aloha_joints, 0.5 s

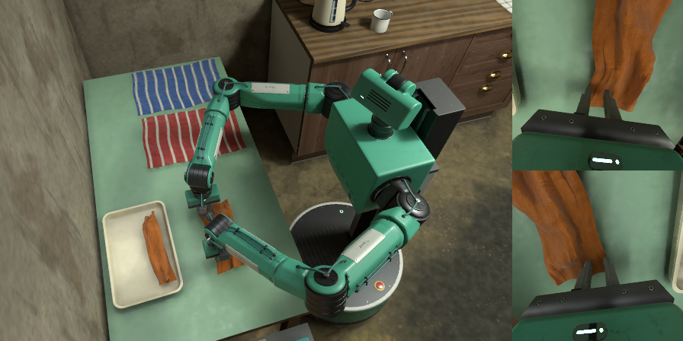R joints 89 25 -92 89 90 -86 -25, 625 -76 825, 0 2 -100, 100 -2 0, 23. L joints 105 28 -115 94 105 -70 -31, 611 117 827, -1 -4 -100, -100 2 1, 23. Torso joints 499. Base. Camera 721 729 2139, -20 -56 -80, -95 31 2
[1.840, 0.497, -2.003, 1.644, 1.825, -1.226, -0.538, 0.21, 1.559, 0.445, -1.614, 1.561, 1.562, -1.498, -0.431, 0.21, 0.499, 0.000, 0.000, 0.000]

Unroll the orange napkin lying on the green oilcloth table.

[1.831, 0.491, -2.018, 1.636, 1.821, -1.208, -0.542, 0.21, 1.547, 0.441, -1.620, 1.548, 1.553, -1.488, -0.439, 0.21, 0.499, 0.000, 0.000, 0.000]
